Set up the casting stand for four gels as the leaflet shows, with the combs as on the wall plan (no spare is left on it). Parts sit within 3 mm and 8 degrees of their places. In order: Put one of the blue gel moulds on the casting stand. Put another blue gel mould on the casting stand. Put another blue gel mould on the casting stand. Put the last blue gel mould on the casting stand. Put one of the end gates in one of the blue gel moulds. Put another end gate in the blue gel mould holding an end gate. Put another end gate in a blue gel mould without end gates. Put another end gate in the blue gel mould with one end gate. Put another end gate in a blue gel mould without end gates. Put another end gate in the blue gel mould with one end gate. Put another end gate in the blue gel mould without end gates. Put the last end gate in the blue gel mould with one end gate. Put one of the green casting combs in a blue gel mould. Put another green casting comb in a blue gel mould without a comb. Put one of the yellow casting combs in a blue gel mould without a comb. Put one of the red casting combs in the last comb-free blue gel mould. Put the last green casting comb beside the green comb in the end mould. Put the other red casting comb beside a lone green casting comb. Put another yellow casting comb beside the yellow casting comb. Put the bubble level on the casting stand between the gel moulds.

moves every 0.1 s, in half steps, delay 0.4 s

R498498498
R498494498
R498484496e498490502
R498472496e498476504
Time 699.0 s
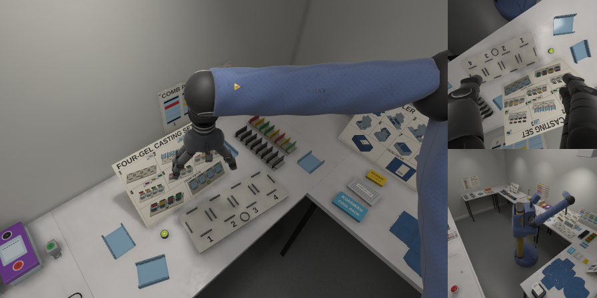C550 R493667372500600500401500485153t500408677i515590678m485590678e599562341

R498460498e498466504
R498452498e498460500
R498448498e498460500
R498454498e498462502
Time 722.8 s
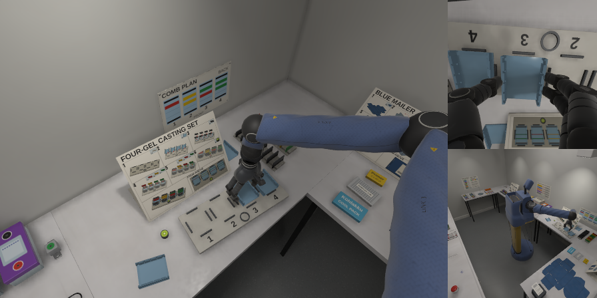C550 R533733394500600500417500444077t500450676i515550678m485549678e622604351

R500512498e494504504
R500512496
R500510496
R500504498
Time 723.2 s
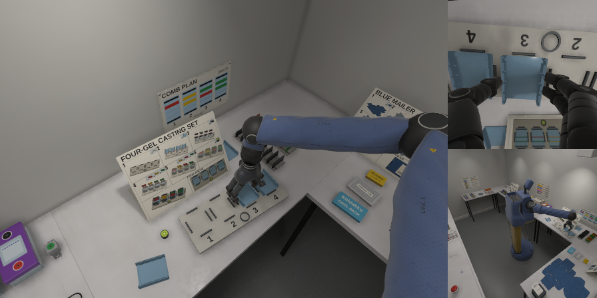C550 R533735394500600500417500444077t500450676i515550678m485549678e622605351

hold
hold
hold
hold
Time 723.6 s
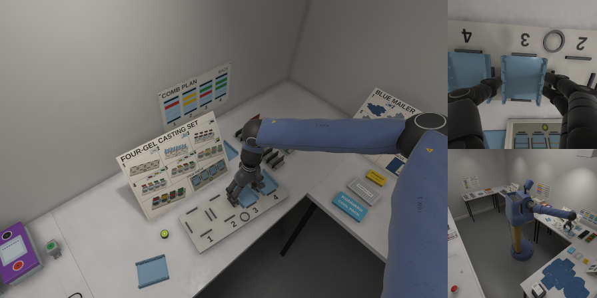C550 R533738394500600500417500444077t500450676i515550678m485550678e621606352

hold
R500498496
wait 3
Rt500506500i500495500m500495500
Rt500499500i500499500m500499500
Rt500499500i500501500m500501500
Rt500498500i500503500m500503500
Rt500497500i500504500m500504500
hold
Ri500501500m500501500
Rt500499500
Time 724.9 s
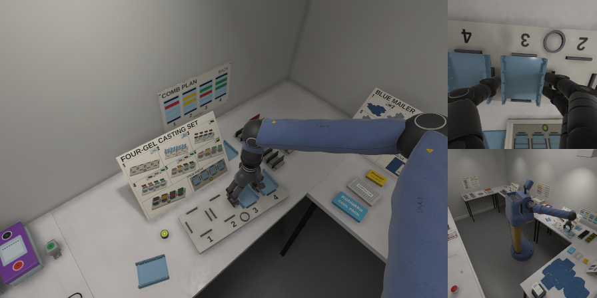C550 R534738394500600500417500444082t500448676i515552678m485552678e621606351

R498486498
R498468498
R500444506
R498424522500498500500e496468498
R492430548
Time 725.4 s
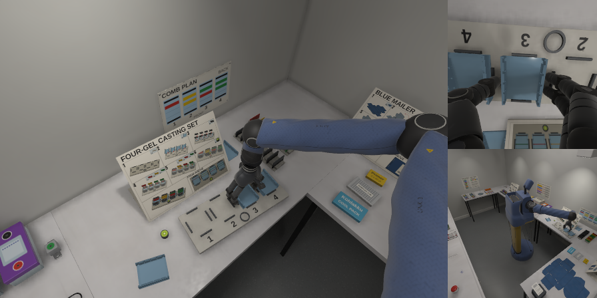C550 R533737394500600500417500444086t500445676i515554678m485554678e622605351

R488456581500496498500
R488482601500494498500
R486494607500494500500e431500531
R488498607500496500500e425498530
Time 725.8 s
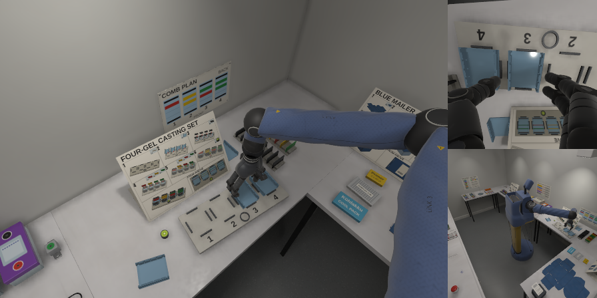C550 R533724400499600500418500443086t500445676i515554678m485554678e622599351

R488496605502496500500
R486496605504494498500
R484498607504494498500
R474500600502494500500
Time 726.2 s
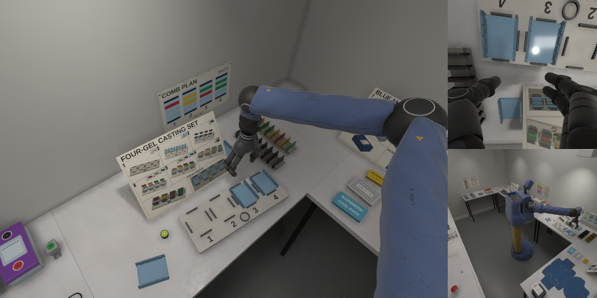C550 R530722427500600498420499440086t500445676i515554678m485554678e607598357

R463506587e382526527
R459516565504496498500
R465534535504496498500
R477540514
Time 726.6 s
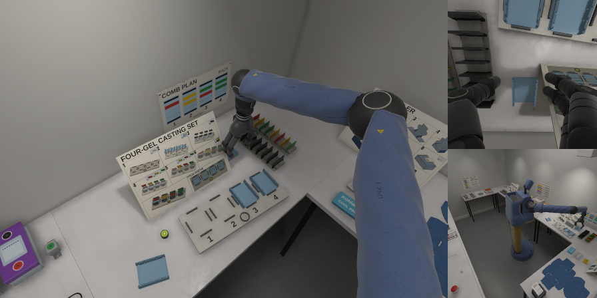C550 R527722448499600498423499436086t500445676i515554678m485553678e587601363

R486534505
R492520501m500501500
hold
R496498496m500501500
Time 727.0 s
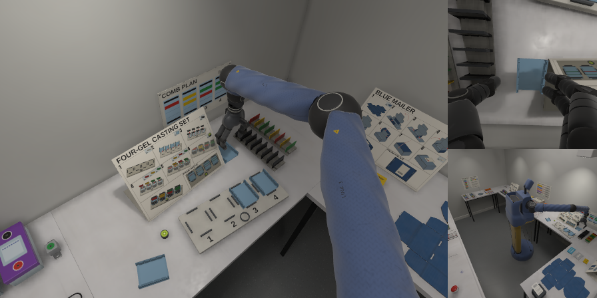C550 R519728458500600499424499435086t500445676i515554678m485553678e570607366

hold
Rm500502500
hold
hold
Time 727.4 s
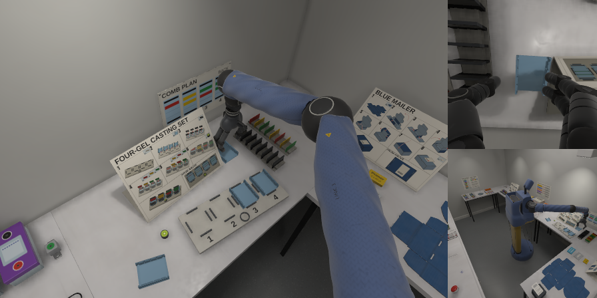C550 R518731459500600500424499435086t500445676i515554678m485553678e569609366

R500496496m500499500
Rm500499500
hold
R500496496
hold
Rt500511500i500509500m500509500
hold
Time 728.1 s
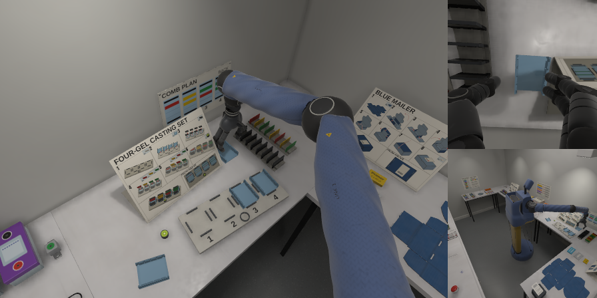C550 R518731459500600500424500435086t500445676i515554678m485554678e569609366

Rt500510500i500509499m500509499
Rt500509500i500508499m500509499
Rt500508500i500506500m500509499
Rt500508500m500509499
Rt500507500i500503501m500508499
Rt500505500i500503500m500507499
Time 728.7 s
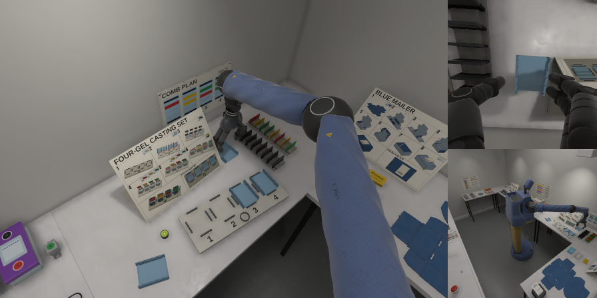C550 R518731459500600500424500435084t500456677i515563678m485563678e569609366

Ri500503500m500504500
Ri500504500m500500501
Rm500497502
Ri500503500m500498502
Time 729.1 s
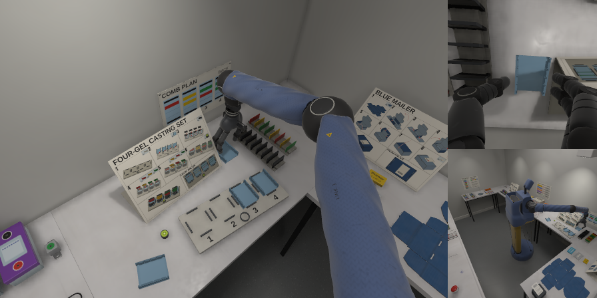C550 R518731459500600500424500435082t500466677i515569678m485572677e569609366

Ri500503500m500501501
R500498498i500503500m500504500
R502510500i500503500m500505499
R502524502i500503500
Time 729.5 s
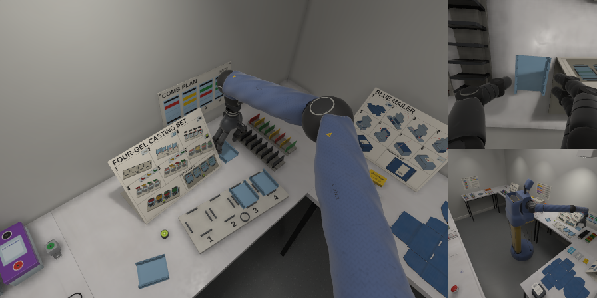C550 R518731459500600500424500435083t500468677i515573678m485573679e569609366

R502534500m500504500
R500536498i500502500
R500528498i500502500m500502500
R500518496i500503500m500503500
R500508496t500501500i500503500
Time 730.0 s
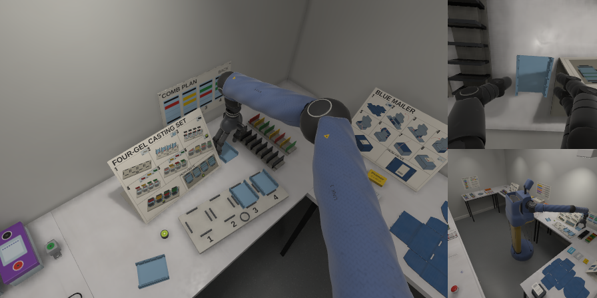C550 R519735460500600500425500434087t500468677i515577678m485578678e567612367

Ri500503500
hold
hold
R500496496t500507500i500497500m500498500
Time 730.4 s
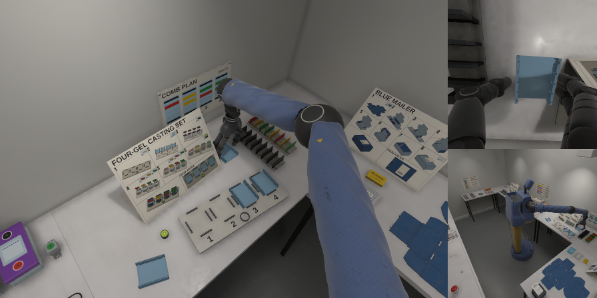C550 R519742460500600500424500435091t500468677i515581678m485582678e566616367

Ri500497500
Rt500507500m500498500
Rt500508499i500497500m500498500
Rm500498500
Rt500508498i500497500m500498500
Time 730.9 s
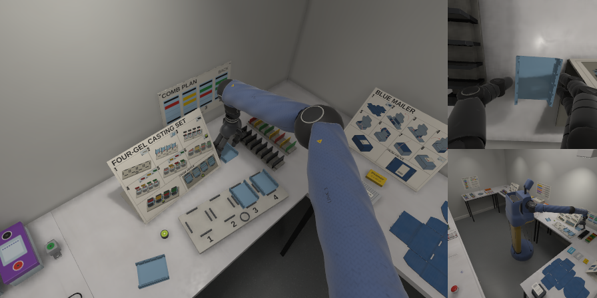C550 R519742460500600500424500435085t500474677i515580678m485581678e566616367

Rt500510498i500496501
Rt500510497i500494501m500497500
Rt500510496i500493501
Rt500509497
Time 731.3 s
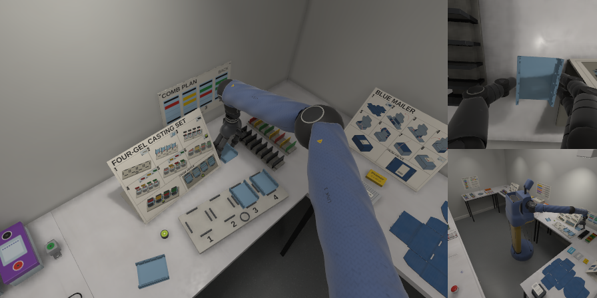C550 R519742460500600500424500435079t500479676i515580678m485581678e566616367

Rt500508497
hold
hold
hold
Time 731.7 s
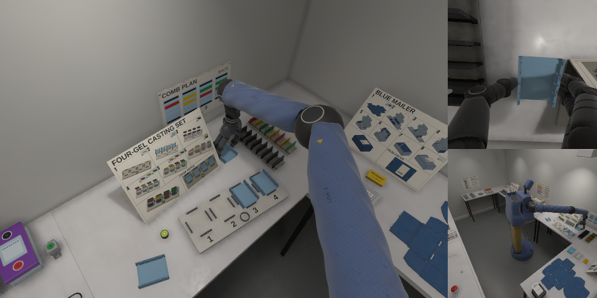C550 R519742460500600500424500435078t500482676i515581677m485582677e566616367

hold
R498494496
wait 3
R506482502
R513470507
R521468514
R527472516
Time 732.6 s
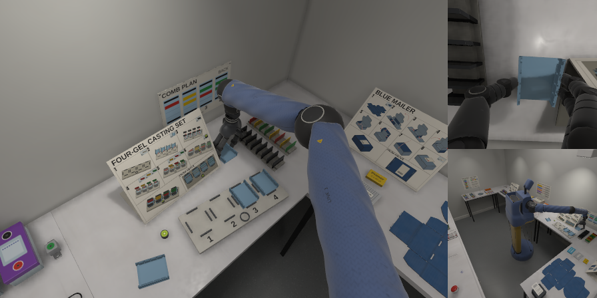C550 R518742460500600500424500435078t500482676i515581677m485582677e566616367

R531474510
R539474495
R553472464e569470493
R563468437
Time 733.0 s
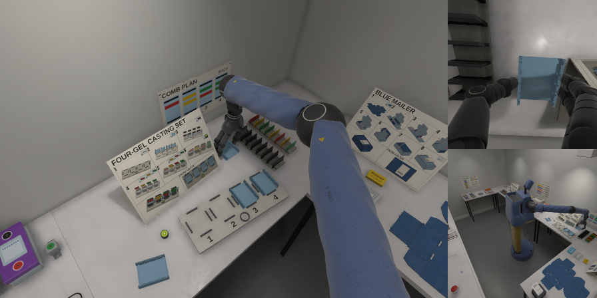C550 R522737463500600500424500435078t500482676i515581677m485582677e566614367

R567466417
R566468405
R562470401498502500500
R554470398498504500500e608484458
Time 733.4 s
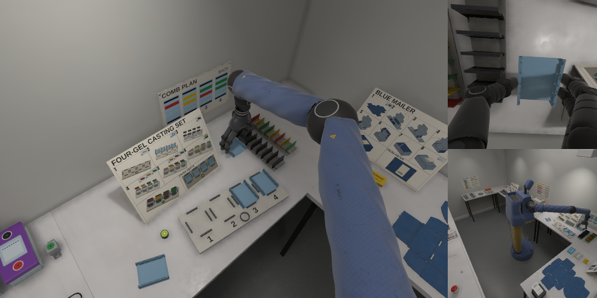C550 R533732459500600500424500435078t500482676i515581677m485582677e584606364

R539472393498504500500e596486457
R519472385498504500500e581492460
R489476387498506500500e554498472
R462484391496506500500e529500484
